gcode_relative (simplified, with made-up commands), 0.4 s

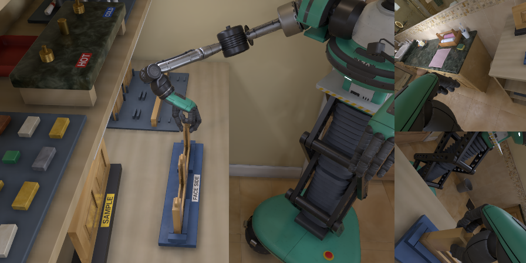R 475 -370 996, 23 26 -94, -71 70 2, 15, tips 16 35 124, 23 65 124, 4 64 124, -10 40 66, -21 39 60. L 480 183 1291, 0 0 -100, -100 0 0, 96, tips 15 12 123, 21 -106 124, 4 -106 125, -13 -107 122, -28 -104 102. Base. Camera 1088 294 1836, -51 -51 -69, -70 71 0

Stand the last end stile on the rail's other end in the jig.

T1 G91 G1 X0.2 Y-0.3 Z-4.2 A0.0 B0.0 C0.0 S0.0
T1 M100 (middle) -0.4 1.2 0.4
